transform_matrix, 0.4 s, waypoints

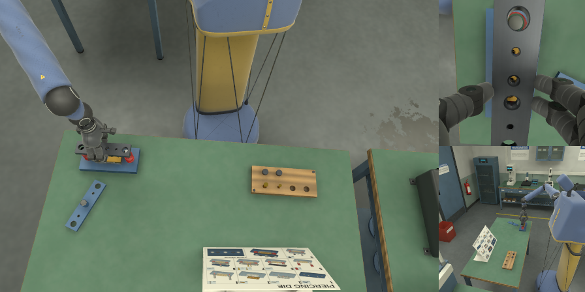R 464 -611 143, 1 1 -100, 98 -19 1, 46, tips 0 -33 176, 15 35 178, -15 35 178. Base. Camera 1015 -320 1323, -39 13 -91, 15 99 7
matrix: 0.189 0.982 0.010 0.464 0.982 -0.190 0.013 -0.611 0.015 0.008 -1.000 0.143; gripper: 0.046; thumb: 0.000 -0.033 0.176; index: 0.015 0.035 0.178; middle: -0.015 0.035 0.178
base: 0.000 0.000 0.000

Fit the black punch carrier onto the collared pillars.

matrix: 0.190 0.982 0.011 0.463 0.982 -0.190 0.013 -0.612 0.015 0.008 -1.000 0.136; gripper: 0.031; thumb: 0.000 -0.006 0.166; index: 0.015 0.011 0.172; middle: -0.015 0.011 0.172
